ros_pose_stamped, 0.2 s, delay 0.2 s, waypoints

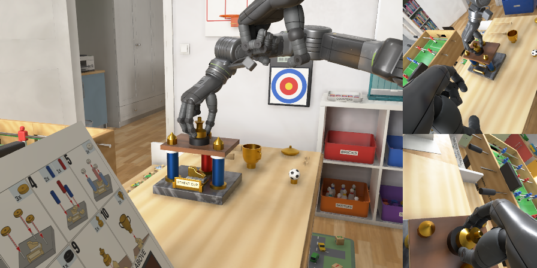R 560 -295 901, 0 0 -100, 89 46 0, 27, tips 14 25 124, 24 67 125, 6 67 125, -9 40 58, -21 40 53. L 448 24 1080, -12 -6 -99, -50 87 0, 28, tips 16 -17 107, 16 -76 108, 6 -44 74, -10 -40 66, -21 -39 60. Base. Camera 596 604 1125, -4 -97 -25, -100 5 0
right_pose: {position: {x: 0.5598, y: -0.2949, z: 0.9007}, orientation: {x: 0.521, y: 0.854, z: 0.000, w: 0.001}}
right_gripper: {position: 0.0269}
right_thumb: {thumb_x: 0.0139, thumb_y: 0.0249, thumb_z: 0.1240}
right_index: {index_x: 0.0238, index_y: 0.0665, index_z: 0.1252}
right_middle: {middle_x: 0.0063, middle_y: 0.0669, middle_z: 0.1248}
right_ring: {ring_x: -0.0094, ring_y: 0.0397, ring_z: 0.0582}
right_little: {little_x: -0.0213, little_y: 0.0405, little_z: 0.0529}
left_pose: {position: {x: 0.4484, y: 0.0240, z: 1.0795}, orientation: {x: 0.257, y: -0.964, z: 0.015, w: 0.066}}
left_gripper: {position: 0.0276}
left_thumb: {thumb_x: 0.0159, thumb_y: -0.0172, thumb_z: 0.1070}
left_index: {index_x: 0.0161, index_y: -0.0761, index_z: 0.1078}
left_middle: {middle_x: 0.0063, middle_y: -0.0436, middle_z: 0.0739}
left_ring: {ring_x: -0.0097, ring_y: -0.0399, ring_z: 0.0661}
left_little: {little_x: -0.0211, little_y: -0.0388, little_z: 0.0595}
base: {forward: 0.0000, left: 0.0000, turn_left: 0.000}

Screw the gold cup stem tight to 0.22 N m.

right_pose: {position: {x: 0.5598, y: -0.2947, z: 0.9007}, orientation: {x: 0.791, y: 0.612, z: 0.000, w: -0.001}}
right_gripper: {position: 0.0127}
right_thumb: {thumb_x: 0.0179, thumb_y: 0.0496, thumb_z: 0.1166}
right_index: {index_x: 0.0218, index_y: 0.0538, index_z: 0.1215}
right_middle: {middle_x: 0.0059, middle_y: 0.0550, middle_z: 0.1203}
right_ring: {ring_x: -0.0104, ring_y: 0.0407, ring_z: 0.0574}
right_little: {little_x: -0.0212, little_y: 0.0414, little_z: 0.0511}
left_pose: {position: {x: 0.4490, y: 0.0248, z: 1.0794}, orientation: {x: 0.252, y: -0.965, z: 0.019, w: 0.069}}
left_gripper: {position: 0.0275}
left_thumb: {thumb_x: 0.0160, thumb_y: -0.0165, thumb_z: 0.1070}
left_index: {index_x: 0.0160, index_y: -0.0759, index_z: 0.1078}
left_middle: {middle_x: 0.0063, middle_y: -0.0436, middle_z: 0.0740}
left_ring: {ring_x: -0.0097, ring_y: -0.0398, ring_z: 0.0661}
left_little: {little_x: -0.0209, little_y: -0.0387, little_z: 0.0596}
base: {forward: -0.0001, left: 0.0000, turn_left: 0.000}
